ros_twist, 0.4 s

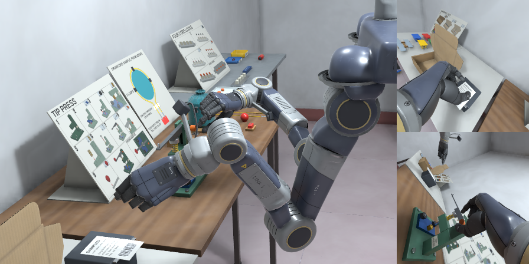R 540 -132 163, 63 51 -59, -1 77 64, 17, tips 15 24 124, 15 70 125, 6 43 73, -10 42 64, -22 39 59. L 491 411 211, 72 -33 -62, -42 -91 0, 19, tips 15 -23 125, 15 -71 125, 6 -44 74, -10 -40 66, -22 -39 60. Base. Camera -61 1361 714, 36 -87 -33, -93 -36 -6

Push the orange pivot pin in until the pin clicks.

right_twist: {linear: {x: -0.004, y: 0.000, z: 0.001}, angular: {x: 0.00, y: 0.00, z: 0.00}}
right_gripper: {position: 0.017}
right_thumb: {thumb_x: 0.000, thumb_y: 0.000, thumb_z: 0.000}
right_index: {index_x: 0.000, index_y: 0.000, index_z: 0.000}
right_middle: {middle_x: 0.000, middle_y: -0.001, middle_z: 0.004}
right_ring: {ring_x: 0.000, ring_y: -0.004, ring_z: 0.003}
right_little: {little_x: 0.000, little_y: 0.000, little_z: 0.002}
left_twist: {linear: {x: 0.000, y: 0.000, z: 0.000}, angular: {x: 0.00, y: 0.00, z: 0.00}}
left_gripper: {position: 0.019}
left_thumb: {thumb_x: 0.000, thumb_y: 0.000, thumb_z: 0.000}
left_index: {index_x: 0.000, index_y: 0.000, index_z: 0.000}
left_middle: {middle_x: 0.000, middle_y: 0.000, middle_z: 0.000}
left_ring: {ring_x: 0.000, ring_y: 0.000, ring_z: 0.000}
left_little: {little_x: 0.000, little_y: 0.000, little_z: 0.000}
cmd_vel: {linear: {x: 0.000, y: 0.000}, angular: {z: 0.000}}
